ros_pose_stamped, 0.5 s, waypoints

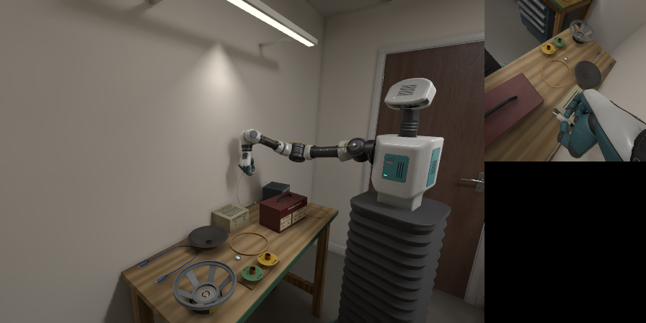R 312 -642 293, -42 -5 -90, 81 43 -40, 0, tips 18 36 106, 19 57 108, 7 45 63, -10 43 56, -22 42 50. Base. Camera 1095 336 646, -57 -79 -22, -81 59 0
pose: {position: {x: 0.3121, y: -0.6423, z: 0.2931}, orientation: {x: -0.514, y: -0.830, z: 0.138, w: 0.170}}
gripper: {position: 0.0001}
thumb: {thumb_x: 0.0179, thumb_y: 0.0358, thumb_z: 0.1060}
index: {index_x: 0.0185, index_y: 0.0568, index_z: 0.1075}
middle: {middle_x: 0.0066, middle_y: 0.0450, middle_z: 0.0627}
ring: {ring_x: -0.0101, ring_y: 0.0433, ring_z: 0.0558}
little: {little_x: -0.0224, little_y: 0.0420, little_z: 0.0505}
base: {forward: 0.0000, left: 0.0000, turn_left: 0.000}

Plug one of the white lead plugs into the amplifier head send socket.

pose: {position: {x: 0.3577, y: -0.6321, z: 0.4067}, orientation: {x: -0.704, y: -0.700, z: 0.017, w: 0.116}}
gripper: {position: 0.0000}
thumb: {thumb_x: 0.0199, thumb_y: 0.0463, thumb_z: 0.1010}
index: {index_x: 0.0206, index_y: 0.0458, index_z: 0.1015}
middle: {middle_x: 0.0066, middle_y: 0.0445, middle_z: 0.0627}
ring: {ring_x: -0.0102, ring_y: 0.0434, ring_z: 0.0561}
little: {little_x: -0.0221, little_y: 0.0420, little_z: 0.0503}
base: {forward: 0.0001, left: 0.0000, turn_left: 0.000}
